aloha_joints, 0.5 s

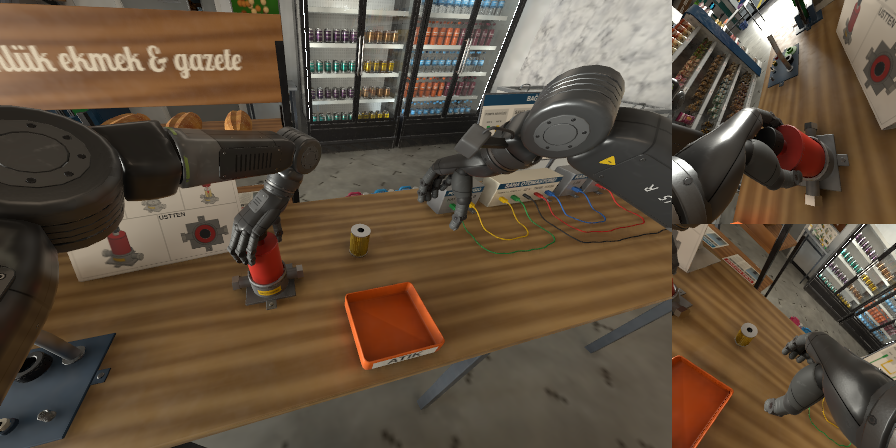R joints 111 62 -72 112 -98 84 -142, 508 -255 245, 0 0 -100, 98 21 0, 77, tips 15 1 124, 21 93 125, 4 93 125, -12 94 122, -27 95 107. L joints 123 2 -124 59 121 -112 169, 543 108 140, 0 0 -100, 56 -83 0, 70, tips 16 -7 125, 21 -92 125, 3 -91 125, -13 -84 122, -27 -86 109. Torso joints 170. Base. Camera 176 -12 500, 76 -9 -64, -11 -99 2
[2.153, 0.031, -2.168, 1.035, 2.116, -1.961, 2.952, 0.73, 0.016, -0.007, 0.125, 0.021, -0.092, 0.125, 0.003, -0.091, 0.125, -0.013, -0.084, 0.122, -0.027, -0.086, 0.109, 1.943, 1.075, -1.261, 1.952, -1.710, 1.474, -2.473, 0.80, 0.015, 0.001, 0.124, 0.021, 0.093, 0.125, 0.004, 0.093, 0.125, -0.012, 0.094, 0.122, -0.027, 0.095, 0.107, 0.170, 0.000, 0.000, 0.000]

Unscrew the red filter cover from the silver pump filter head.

[2.232, 0.072, -2.163, 1.281, 1.928, -1.827, 2.669, 0.89, 0.015, 0.006, 0.124, 0.020, -0.100, 0.125, 0.004, -0.100, 0.125, -0.013, -0.097, 0.122, -0.028, -0.095, 0.107, 1.943, 1.076, -1.261, 1.954, -1.711, 1.474, -2.471, 0.80, 0.015, 0.001, 0.124, 0.021, 0.092, 0.125, 0.004, 0.093, 0.125, -0.012, 0.093, 0.122, -0.027, 0.095, 0.108, 0.170, 0.000, 0.000, 0.000]
